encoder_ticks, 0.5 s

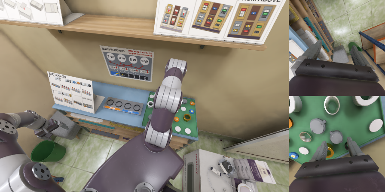R joints 62 34 38 79 0 29 17, 256 -551 69, 0 0 -100, 98 18 0, 64. L joints 5 48 9 81 0 42 -5, 536 228 130, 0 0 -100, 0 100 0, 94. Torso joints 744. Base. Head -42 53. Camera -2 -52 812, 45 -41 -80, -67 -74 0
2751,2434,2483,2949,2054,2375,2244,64,2103,2592,2149,2972,2047,2527,1994,94,744,0,0,2048,1567,2648

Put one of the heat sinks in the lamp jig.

2753,2465,2486,2931,2049,2366,2246,64,2103,2592,2149,2972,2047,2527,1994,94,744,0,0,2048,1569,2648
